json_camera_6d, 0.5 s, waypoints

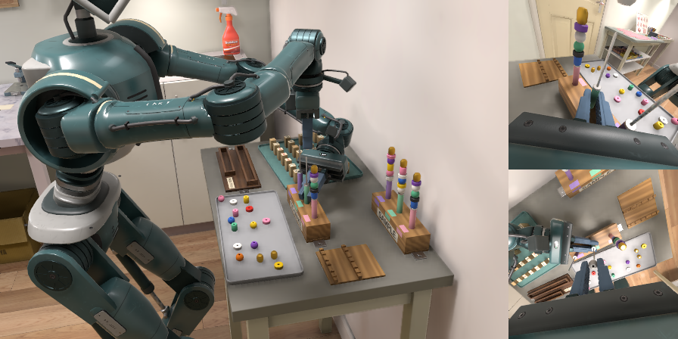R 116 -62 1123, 6 88 46, -7 47 -88, 16. L 121 57 1186, -45 71 -55, -87 -19 46, 11. Base. Camera 1478, -6 -88 -47
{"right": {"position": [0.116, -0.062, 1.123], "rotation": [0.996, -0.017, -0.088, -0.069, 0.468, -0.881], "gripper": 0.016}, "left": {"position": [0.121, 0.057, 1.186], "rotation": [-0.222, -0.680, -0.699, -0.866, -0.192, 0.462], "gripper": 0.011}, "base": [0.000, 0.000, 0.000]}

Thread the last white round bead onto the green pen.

{"right": {"position": [0.114, -0.036, 1.136], "rotation": [0.996, -0.017, -0.088, -0.070, 0.468, -0.881], "gripper": 0.011}, "left": {"position": [0.121, 0.057, 1.186], "rotation": [-0.221, -0.679, -0.699, -0.866, -0.193, 0.461], "gripper": 0.000}, "base": [0.000, 0.000, 0.000]}
